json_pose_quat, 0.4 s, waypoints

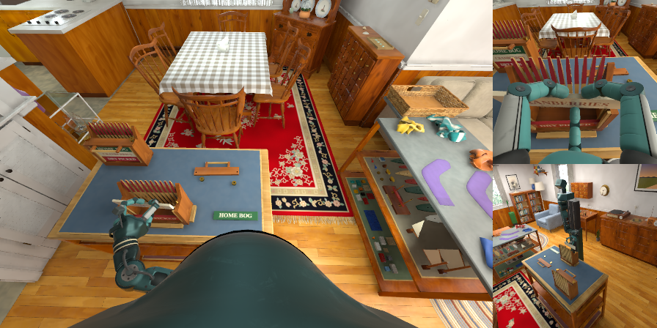R 363 365 1097, 94 -2 -34, -19 -85 -49, 35, tips 0 -19 135, 17 10 133, -33 19 143. Base. Camera 103 2 1693, 59 1 -81, 1 -100 0
{"arm": {"position": [0.363, 0.365, 1.097], "rotation": [0.149, -0.785, 0.229, -0.556], "gripper": 0.035, "thumb": [0.000, -0.019, 0.135], "index": [0.017, 0.010, 0.133], "middle": [-0.033, 0.019, 0.143]}, "base": [0.000, 0.000, 0.000]}

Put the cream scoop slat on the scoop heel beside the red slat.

{"arm": {"position": [0.370, 0.374, 1.068], "rotation": [0.151, -0.819, 0.208, -0.514], "gripper": 0.020, "thumb": [0.000, -0.017, 0.134], "index": [0.015, 0.008, 0.132], "middle": [-0.022, 0.013, 0.138]}, "base": [0.000, 0.000, 0.001]}
